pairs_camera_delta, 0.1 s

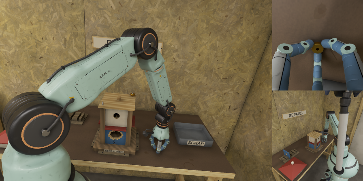R 119 314 849, -8 93 37, 18 -35 92, 20, tips 0 -18 146, 16 8 146, -16 9 146. Base. Camera 610, 9 -92 -37

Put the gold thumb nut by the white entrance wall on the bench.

position x=+0 y=+2 z=+0 rotation rx=-0.1 ry=-0.1 rz=+0.0 grip=+5 thumb thumb_x=+0 thumb_y=-3 thumb_z=+0 index index_x=+3 index_y=+2 index_z=+0 middle middle_x=-3 middle_y=+1 middle_z=+0
